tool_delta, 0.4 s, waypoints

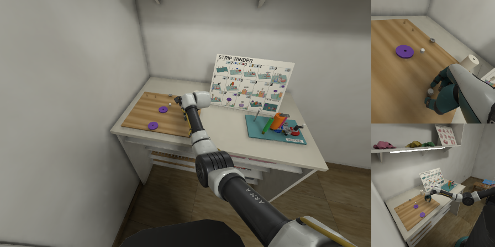R 3 574 607, -21 98 -3, -13 0 99, 15, tips 15 26 124, 16 68 125, 6 44 74, -10 40 66, -21 39 60. Base. Head -8 43. Camera 598, 0 72 69, 100 -1 0

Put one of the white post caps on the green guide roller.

R500500500500500500493t500505500i500496500m500500500l500500500 B500500500
